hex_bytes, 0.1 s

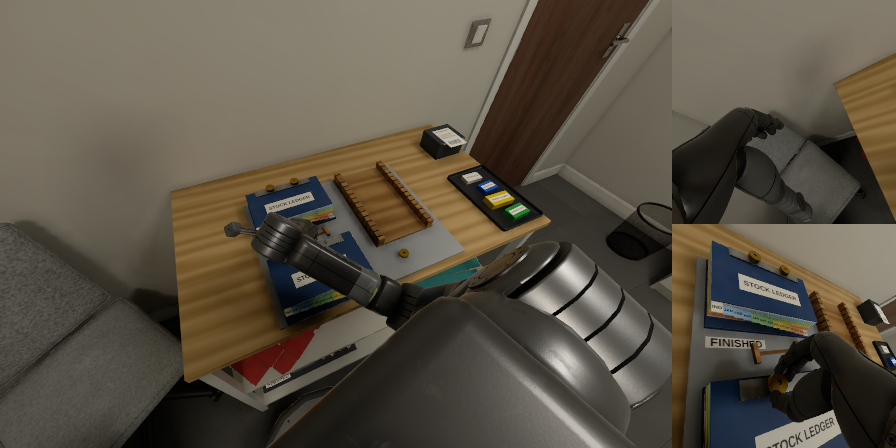R -99 580 396, 0 100 0, 19 0 98, 18, tips 15 30 124, 23 65 125, 6 63 124, -10 43 56, -22 42 51. L -464 222 235, 0 100 0, 62 0 -79, 96, tips 15 12 123, 21 -106 124, 4 -106 125, -13 -107 122, -28 -104 102. Base. Head -38 50. Camera 663, 0 77 64, 100 0 0

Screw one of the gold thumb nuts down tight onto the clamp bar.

8007FF8048057FD7F0F6B7F47C78157FF81D809800818807800800800800800800800800800800800800000800800800800800800800800800800800800800800800800800800800800
